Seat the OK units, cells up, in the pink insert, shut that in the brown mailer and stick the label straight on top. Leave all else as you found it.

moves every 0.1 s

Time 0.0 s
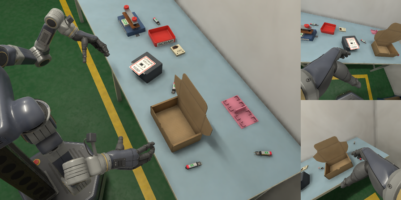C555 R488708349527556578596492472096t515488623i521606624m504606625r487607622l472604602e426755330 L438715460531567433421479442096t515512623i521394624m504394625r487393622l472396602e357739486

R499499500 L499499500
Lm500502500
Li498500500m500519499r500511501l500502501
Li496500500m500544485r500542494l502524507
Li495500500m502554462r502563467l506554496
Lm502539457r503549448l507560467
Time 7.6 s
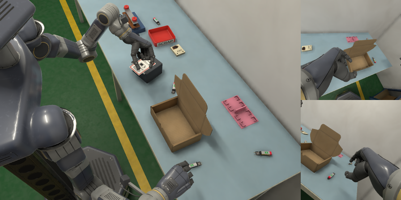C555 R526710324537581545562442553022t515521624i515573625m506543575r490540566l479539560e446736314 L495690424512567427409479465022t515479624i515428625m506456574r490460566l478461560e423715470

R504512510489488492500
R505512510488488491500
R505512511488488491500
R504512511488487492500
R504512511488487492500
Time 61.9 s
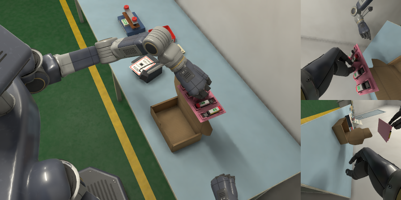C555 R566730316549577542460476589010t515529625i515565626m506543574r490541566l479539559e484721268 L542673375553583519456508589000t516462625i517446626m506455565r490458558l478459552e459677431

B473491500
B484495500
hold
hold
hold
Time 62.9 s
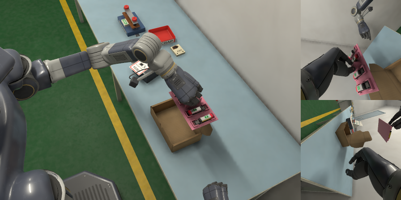C555 R560730311549577542461476589010t515529625i515565626m506543574r490541566l479539559e478721262 L536673370553583519456508589000t516462625i517446626m506455565r490458558l478459552e453677425

hold
hold
L493511505
L489525509
L486536514499500499500
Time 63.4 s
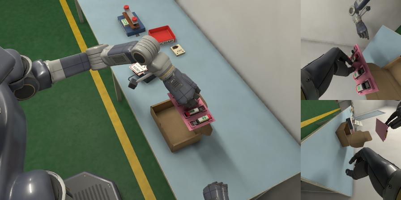C555 R560730311548577542460476589010t515529625i515565626m506543574r490541566l479539559e478721262 L534679372553583518456508589000t516462625i517446626m506455565r490458558l478459552e450682427

L485541516
L484543517499500499500
L484543516e469534508
L484543516499500500500e468533506
L484543516499500500500e467533502
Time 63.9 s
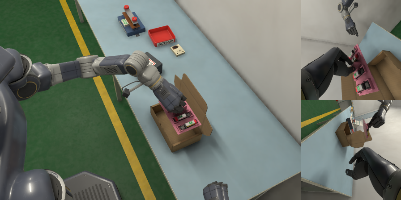C555 R560730311548577542460476589010t515529625i515565626m506543574r490541566l479539559e478721262 L526703380554582517456511589000t516462625i517446626m506455565r490458558l478459552e434702432

L484544516499500500500e466532498
L485543516499500499500e466529495
L491540516
L499535515499500500500
L508525512
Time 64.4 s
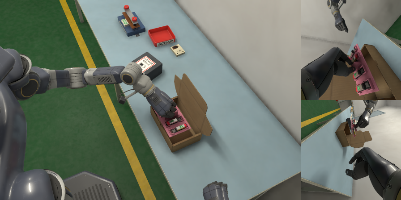C555 R560730311548577542460476589010t515529625i515565626m506543574r490541566l479539559e478721262 L522725389555582515456513589000t516462625i517446626m506455565r490458558l478459552e418716429

L512515509t502490497
L509506506
L504501502
hold
hold
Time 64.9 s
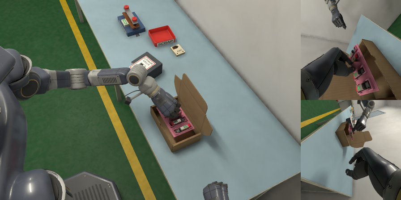C555 R560730311548577542460476589010t515529625i515565626m506543574r490541566l479539559e478721262 L526730391555582515456513589000t516462625i517446626m506455565r490458558l478459552e419716428

L498499500
hold
hold
hold
L499508501503501500500
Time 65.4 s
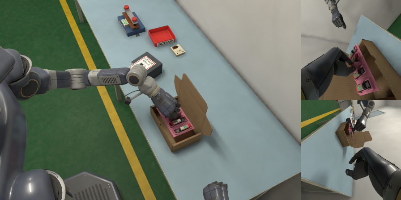C555 R560730311548577542460476589010t515529625i515565626m506543574r490541566l479539559e478721262 L526730391555582515456513589000t516462625i517446626m506455565r490458558l478459552e419716428

L501517502505502500500
L502525502
L502529502501500500500
L502531501
L502529501e497505495
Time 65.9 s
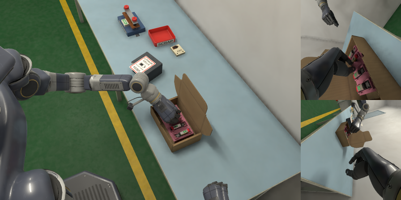C555 R560730311548577542460476589010t515529625i515565626m506543574r490541566l479539559e478721262 L527742392555582518458509590000t516462625i517446626m506455565r490458558l478459552e417720425

L500521501
L500511501
L499505501
L499502500
hold
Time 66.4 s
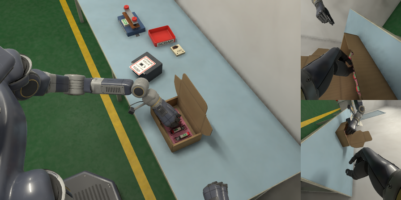C555 R560730311548577542460476589010t515529625i515565626m506543574r490541566l479539559e478721262 L528751393555582518458509590000t516462625i517446626m506455565r490458558l478459552e417721424

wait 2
Lt501495499i500505499
L498498500t500501500i500501500
Lt500502500i500499500
L498496500t500503500i500498500
L497488500t500503500i500496500
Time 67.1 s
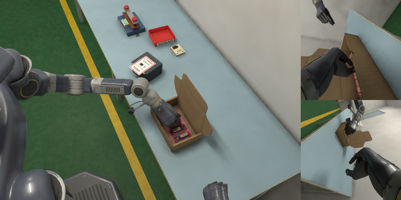C555 R560730311548577542460476589010t515529625i515565626m506543574r490541566l479539559e478721262 L528750393555582518458509590000t516466626i517446626m506455565r490458558l478459552e417721424

L496478500t500506499i499488500m500501502r500500502l500500502
L494468499t500509499i498483498m500501505r500500503l500500503
L493461498t499506499i498490498m500501507r500500504l500500503
L493458498t499502500m500502504r500502505l501502503
L493460498i500501501m500501503l501502503
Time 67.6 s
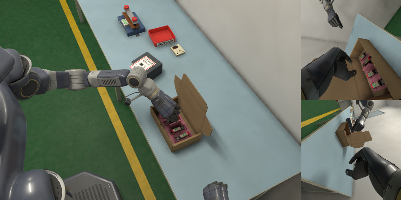C555 R560730311548577542460476589010t515529625i515565626m506543574r490541566l479539559e478721262 L525731392555581518458509590013t515473625i515432625m506458571r490459563l478461557e419717428

L495468499i500501500m500500502r500501503l501501503e508486511
L496477499r500500502
L497487500m500499502
L498494499
hold
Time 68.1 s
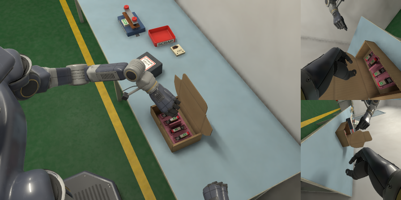C555 R560730311548577542460476589010t515529625i515565626m506543574r490541566l479539559e478721262 L524722391555582518458509590013t515473625i515433625m506457574r490460566l479461559e421712431

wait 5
L499500500
hold
hold
hold
R498494505502502504500t500495500i500505500 L498494505496498500500t500503499i500498500
R498489511504504508500 L497488510491495501500
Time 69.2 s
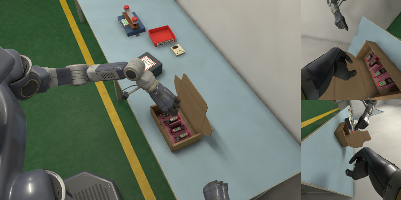C555 R560729313546578543463473589013t515527625i515567626m506543574r490541566l479539559e478721262 L524721393554582516455512589015t515474624i515432625m506457574r490460566l479461559e421712431

R498485516506506511500 L497482515487493502500t500502500
R497483519508508513500 L496479517485493502500
R497482520508508515500 L496478518485492502500
R497482521508508515500 L496479518485491502500
R497482520508509515500 L497479518484491502500
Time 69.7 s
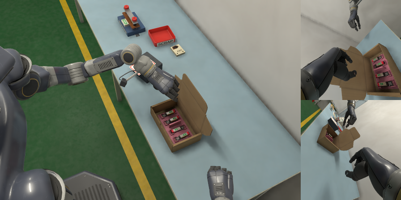C555 R559721322533581548483455588017t515524625i515569626m506543574r490541566l479539559e481720266 L522711400550586502444531576017t515476624i515431625m506457574r490460566l479461559e418712433

R497482520509508515500 L497480517484492502500
R497482519509508514500 L497482517484492502500
R497482519508508514500 L497484516484492502500
R497483520508508515500 L498485516484491502500
R497482520508508515500 L498487516485491503500
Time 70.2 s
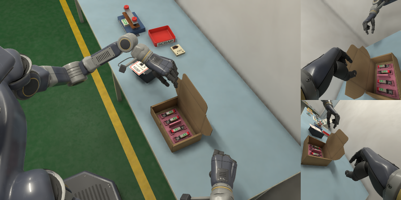C555 R557711335516580557514441579017t515524625i515569626m506543574r490541566l479539559e482721270 L521701410548586481430550551017t515476624i515431625m506457574r490460566l479461559e417713433

R497482519508509515500 L498488516485492503500e497499502
R497483519508509514500 L499488515484492502500e496500502
R497483519509508514500 L499489515484491502500
R497483519509508515500 L499491514484491502500
R497483519508508515500 L500491514484492502500
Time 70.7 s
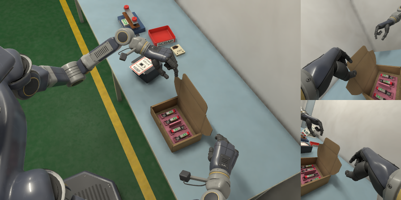C555 R555701346504574568543438565017t515524625i515569626m506543574r490541566l479539559e482722274 L521695417548580463422558523017t515476624i515431625m506457574r490460566l479461559e415714433

R496483519508508514500e501500504 L500492514485492502500
R496483520508508514500 L499492514485491502500
R496483519508509515500 L499492513484491502500
R496483519509509515500 L500492513484492502500
R496484520509508515500 L500493514485492502500
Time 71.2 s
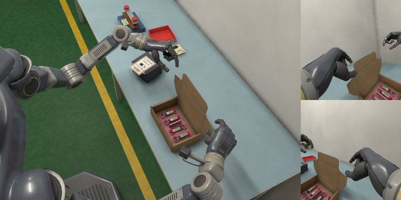C555 R554692357497562578569445547017t515524625i515569626m506543574r490541566l479539559e482722277 L522691424552568449418557493017t515476624i515431625m506457574r490460566l479461559e413716432

R497487523508508514500 L500493513485491502500
R496491526507507513500 L500494513484491502500
R496500526505505509500 L502496510484492502500
R497509523 L505499505486492502500
R498508513 L509505496491495501500
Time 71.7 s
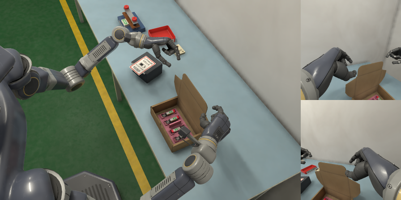C555 R552691370494555584581454536017t515524625i515569626m506543574r490541566l479539559e482723283 L524689429558555440419548465017t515476624i515431625m506457574r490460566l479461559e413718429

R499502503 L512509489
L509507490
L503503494500499500500
hold
L499500499500500500500
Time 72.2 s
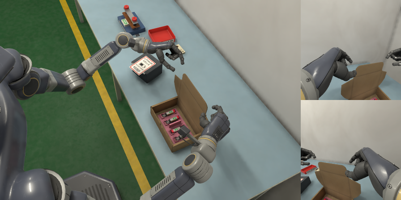C555 R552691370494555584581453536017t515524625i515569626m506543574r490541566l479539559e482723283 L527692426559554440420547463017t515476624i515431625m506457574r490460566l479461559e414719427

hold
hold
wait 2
L499498499
R499500498
hold
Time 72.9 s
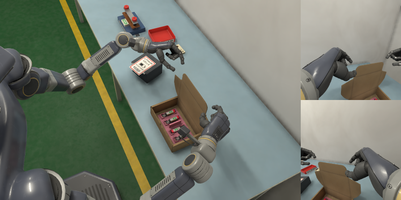C555 R552691370494555584581453536017t515524625i515569626m506543574r490541566l479539559e482723283 L528692426559554440420547464017t515476624i515431625m506457574r490460566l479461559e414719427

hold
hold
R501503507499499502500t500507500i500493500 L505504494500500502500t500494500i500504500e502497503
R502507515499499503500 L510508490499500504500
R502510518t500506500i500493500 L512510488t500494500i500504500
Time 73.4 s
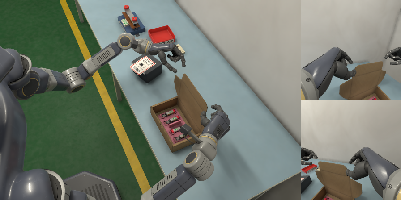C555 R553693373492555583581455537009t515529625i515564626m506543574r490541566l479539559e483722284 L530693424557555439418544463011t515471625i515434625m506457574r490460566l479461559e415718428

R500511517500500501500t500505500i500493500 L512510487t500495500i500504500
R498510515t500505500i501493500 L510511487t500496500i500504500
R496509514t500505500i501492500 L508509489t500495500i500504500
R497505508t500505500i501492499 L505505493t500495500i500505500
Rt500505500 Lt500495500i500505500
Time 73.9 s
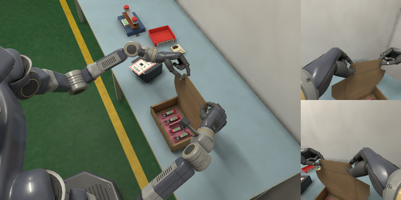C555 R553698381492555583582456537000t515536625i516554626m506543574r490541566l479539559e483723288 L535699418557556439418544463001t515464625i516440625m506457574r490460566l479461559e418719425

Rt500502499 Lt500500499i501505500
Rt501506497i502491497m500500499 Lt500501499i501505500
Rt501510496i502487495m500500497r500500497l500500498 L499499499t500501500i501505500
Rt501512496i502487495l501500497 Li501505500
Rm500500497r500500497 Lt500496499i500503499
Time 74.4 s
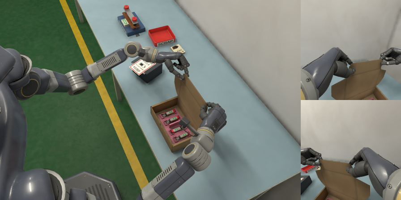C555 R553698381492555583582456537000t515537624i517552625m506543572r490541563l479539557e483723288 L535699418557556439418544463000t515465625i517447626m506457574r490460566l479461559e418719425

R499499499500500499500m500500497r500500497l501501497 L498499499t501491497i501507496m500500497r500500497l500500498
R497499498501500496500t500510497i501490497m500500497r500500497 L496500498501500497500t501490497i501508496l501500497
R494500497503500493500t500507498i501494498m500500497r500500497l500500498 L494500497503500493500t500490497i501509496m500500497r500500497
R490501495506500488500t500505498i501495498m500500497l500501498 L491500496505500488500m500500497r500500497l501499497
R488502494507500485500i501494498m500501498r499501499 L488501495507500484500i502510497m500500497
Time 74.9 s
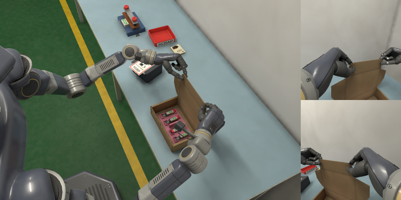C555 R551699380497552585577446535000t516537624i516553626m506543567r490540559l479540554e478726287 L534699417562552442423553465000t516462624i517447625m506456570r490460562l479461556e415723422

R488504494508500483500i501493498l500501500 L487503495508499483500m500500497r500500497l500500498
R488506495508500483500t499506498i501492497 L488506495508499483500t500490497i502511496m500500497r500499497l500500498
R488509495508500483500t499507498i502490496r500501499 L488509494508500483500t499491497m500500497l500499498
R488512495508499483500t498508498i502489496m500500499r500501498l500500499 L488512495508501483500i502512495m500500497r500499497l500499498
R490515496507499483500i502488496m500500498l500500498 L491515495508501483500
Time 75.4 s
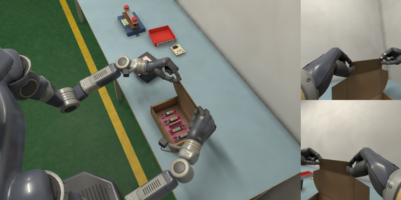C555 R544701377511537592555420525000t518540623i516554626m506544566r490542558l478541553e465733287 L527701415577538449445579475000t518460623i517446626m506456565r490459558l478459552e408732409

R492519497507500483500t496507498i502486495r500501498 L493519496508501484500t497494498i502512495m500499498r500499498l500499499
R495523499507500483500i503484494m500501498l500501499 L495523497507500484500
R497524500508500484500r500501499 L498524498507500483500t495496499r500498499
R499523501508500484500 L500523499508501484500
R500520501506500486500 L501520500507500487500
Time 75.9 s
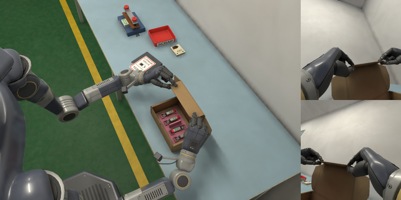C555 R542709376520520596531406514000t515539624i518553626m506545563r490543556l478542551e459735291 L525709414585521452469594486000t515461624i518447625m506455563r490457556l478458551e409734401

R500508500501500497500t500509497i501486495 L500508500501500497500t500493497
R498496500496499508500 L498496499496501508500
R497489499493499515500 L498489499494501515500t503492497
R498488500492500517500 L499487499493500517500e490500507
R501488501492500517500t503511496 L500488500492500517500
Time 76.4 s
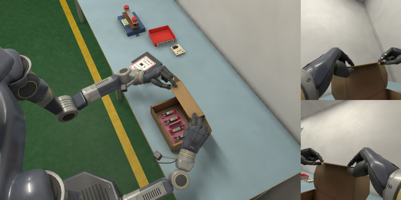C555 R542710376518525595537408517000t513538624i516552626m506545563r490543556l478542551e458735289 L525710414584525452463591484000t514462624i518448625m506455563r490457556l478458551e406734402

R502489501492500517500t503509497i502490496e511497489 L501489501492500517500
R502490501492500516500t503508498i502491497 L502489500493500516500
R501490501494500514500t502505499i501495499m500499501 L501490500494500514500
R500493501495500511500m500499502r500499501l501499501 L500492500495500511500
R500495501497500508500m500499503r500499502l501499502 L500495500496500507500t503491497
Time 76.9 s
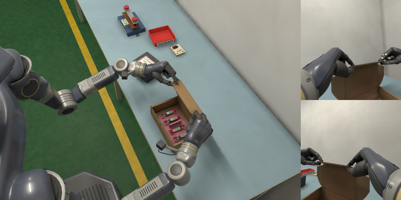C555 R543705376509541591561425528000t515537624i517551626m506545563r490543556l478542551e463733285 L526705414574542448439574473000t514462624i518448625m506455563r490457556l478458551e406732409

Rr500499502 L500497500498500503500
R499499500
Rt502507498m500500501r500500501
Rt502508497i500494498
Rt502506498i500496499
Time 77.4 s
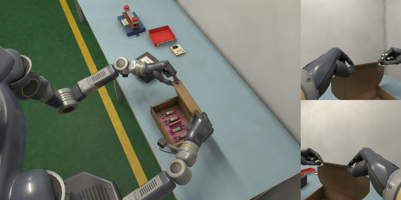C555 R543704376507543590564429529000t515537624i517551626m506544566r490542559l478541553e464733285 L526704414572544447436571471000t515462624i518448625m506455563r490457556l478458551e406732410

hold
Rt501503499i500498499 Lt501495498i500505498
R499499499t500501500i500499500 L498499500t500499500i500501500
Rt500498500i500501500 Lt500501500i500499500
R499499498t500497500i500501500 L498499500t500503500i500498500
R499496492t500496500i500503500 L493496504t500504500i500497500
